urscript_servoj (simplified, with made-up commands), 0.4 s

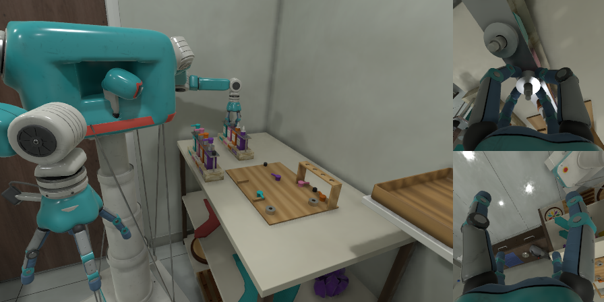R joints 68 46 -69 92 -100 86 148, 485 -202 214, 0 0 -100, 0 100 0, 126, tips 0 -73 123, 72 0 123, 0 72 123, -72 0 123. L joints -57 31 59 96 64 -89 -149, -106 685 138, 0 0 -100, 1 100 0, 33, tips 0 22 123, 23 0 124, 0 -24 123, -23 0 123. Torso joints 580. Base. Camera 867 -232 542, -68 62 -40, 66 75 4
right: servoj([1.1871, 0.8071, -1.1962, 1.6037, -1.7449, 1.4977, 2.5830])
right: rq_move(0)
right: set_thumb([0.000, -0.073, 0.123])
right: set_index([0.072, 0.000, 0.123])
right: set_middle([0.000, 0.072, 0.123])
right: set_ring([-0.072, 0.000, 0.123])
left: servoj([-0.9881, 0.5401, 1.0320, 1.6687, 1.1093, -1.5558, -2.5934])
left: rq_move(188)
left: set_thumb([0.000, 0.022, 0.123])
left: set_index([0.023, 0.000, 0.124])
left: set_middle([0.000, -0.024, 0.123])
left: set_ring([-0.023, 0.000, 0.123])
set_torso([0.580])
set_base([0.000, 0.000, 0.0000])

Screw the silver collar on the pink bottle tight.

right: servoj([1.1861, 0.8067, -1.1967, 1.6033, -1.7458, 1.4967, 2.5828])
left: servoj([-0.8852, 0.4794, 1.1296, 1.6706, 1.0016, -1.6699, -1.8558])
left: rq_move(176)
left: set_thumb([0.000, 0.026, 0.123])
left: set_index([0.027, 0.000, 0.124])
left: set_middle([0.000, -0.027, 0.123])
left: set_ring([-0.027, 0.000, 0.123])
